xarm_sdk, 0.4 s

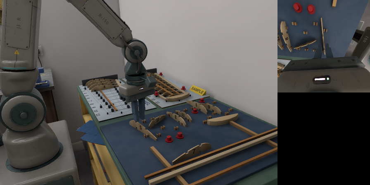R 399 -44 64, 0 0 -100, -97 -23 0, 13. Base. Camera 161 -663 387, 34 88 -34, 92 -39 -7
arm.set_servo_cartesian([399.4, -43.9, 64.2, -179.8, 0.2, -76.8])
arm.set_gripper_position(99)
base.move(0.0, 0.0, 0.0)

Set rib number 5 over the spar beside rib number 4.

arm.set_servo_cartesian([399.4, -43.4, 46.1, -179.9, 0.2, -76.8])
